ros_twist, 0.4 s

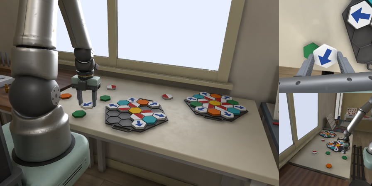R 359 81 903, 0 1 -100, 21 -98 -1, 53. Base. Camera -302 -412 1295, 86 33 -39, 37 -93 3

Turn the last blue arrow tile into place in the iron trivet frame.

twist: {linear: {x: 0.002, y: -0.234, z: -0.019}, angular: {x: 0.00, y: 0.00, z: -0.37}}
gripper: {position: 0.043}
cmd_vel: {linear: {x: 0.000, y: 0.000}, angular: {z: 0.000}}
